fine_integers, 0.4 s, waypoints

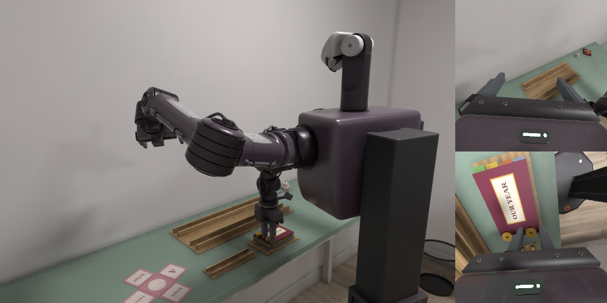R 291 137 47, 0 0 -100, -99 -17 0, 32. L 400 472 420, 78 -29 -56, -30 -95 8, 110. Base. Camera -638 647 648, 90 -35 -25, -37 -93 -3
29137,13677,4695,23963,-20260,51,3207,40031,47186,42005,25775,-3485,13489,11000,0,0,0

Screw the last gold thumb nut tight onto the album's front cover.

29124,13618,4761,30356,-8048,10,3207,40028,47198,41996,25766,-3484,13493,11000,-4,2,3
